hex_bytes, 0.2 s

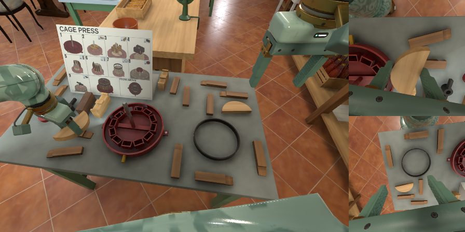R 213 225 251, 2 100 0, -100 2 1, 82. L -350 459 274, 2 100 1, -93 2 36, 57. Base. Camera 591, 0 82 58, 100 0 0

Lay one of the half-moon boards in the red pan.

6A77CE9D4845806ACC4127DB72C8248547D2B1892A800800800
